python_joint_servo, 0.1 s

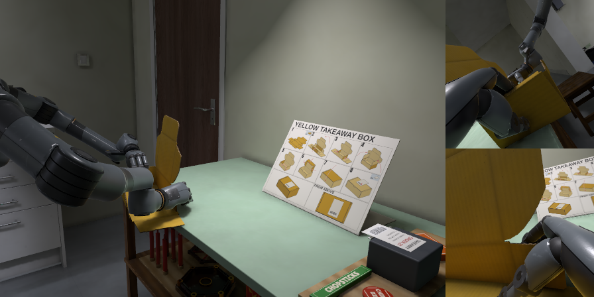R joints 27 65 -56 110 146 25 -26, 590 -140 832, 44 71 -54, 90 -31 32, 44, tips 21 -17 120, 23 37 111, 6 49 120, -13 53 120. L joints 54 52 -85 64 -8 67 59, 545 94 842, -9 -59 -80, 9 80 -60, 14, tips 14 -29 124, 25 -60 125, 6 -58 124, -14 -61 122. Torso joints 632. Base. Camera 55 -1101 1261, 58 78 -23, 80 -60 2
right.servo_j([0.477, 1.142, -0.976, 1.926, 2.554, 0.434, -0.460])
right.gripper.move(0.044)
right.move_thumb(0.021, -0.017, 0.120)
right.move_index(0.023, 0.037, 0.111)
right.move_middle(0.006, 0.049, 0.120)
right.move_ring(-0.013, 0.053, 0.120)
left.servo_j([0.938, 0.901, -1.484, 1.125, -0.142, 1.168, 1.033])
left.gripper.move(0.014)
left.move_thumb(0.014, -0.029, 0.124)
left.move_index(0.025, -0.060, 0.125)
left.move_middle(0.006, -0.058, 0.124)
left.move_ring(-0.014, -0.061, 0.122)
torso.move(0.632)
base.move(0.000, 0.000, 0.000)

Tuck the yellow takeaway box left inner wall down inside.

right.servo_j([0.468, 1.130, -0.972, 1.913, 2.527, 0.432, -0.458])
right.gripper.move(0.043)
right.move_thumb(0.015, -0.017, 0.120)
right.move_index(0.023, 0.036, 0.111)
right.move_ring(-0.013, 0.054, 0.120)
left.servo_j([0.916, 0.863, -1.481, 1.065, -0.117, 1.206, 1.002])
left.gripper.move(0.000)
left.move_thumb(0.019, -0.050, 0.118)
left.move_index(0.024, -0.051, 0.122)
left.move_middle(0.006, -0.055, 0.123)
left.move_ring(-0.014, -0.056, 0.121)
